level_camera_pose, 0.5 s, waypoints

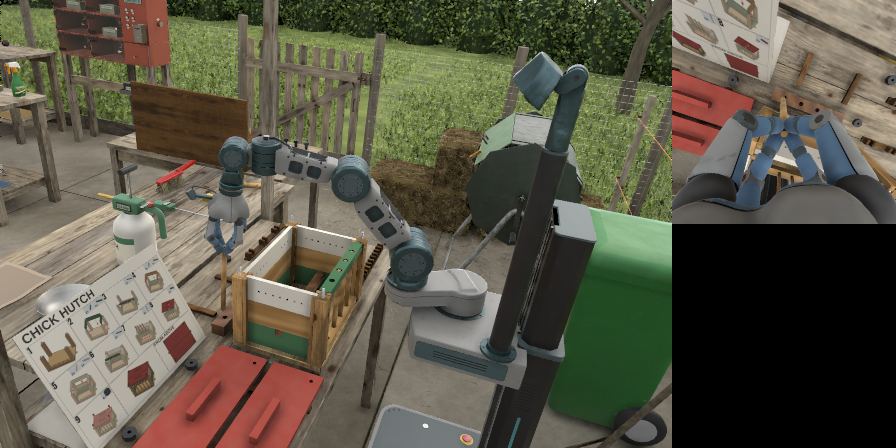R -243 679 1163, -12 99 0, 69 8 72, 7, tips 0 -13 156, 13 0 156, 0 13 157, -13 0 156. Base. Camera 950, 4 45 89, 100 -8 0
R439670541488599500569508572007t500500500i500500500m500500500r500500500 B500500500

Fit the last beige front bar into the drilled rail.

R459629536475597500561515578000t500522486i467500475m500465474r533500475
